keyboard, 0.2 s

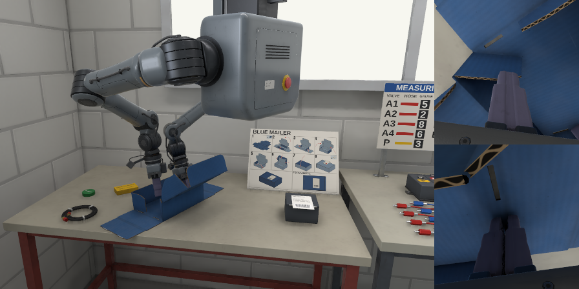R -123 580 1345, 28 94 -20, 57 0 82, 7. L -229 505 1165, 13 99 -10, -12 11 99, 0. Base. Camera 599, 0 26 97, 100 0 0

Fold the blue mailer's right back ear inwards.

R> a2 r5 w1 x1 L> a24 r25 s25 i2 e8 z38
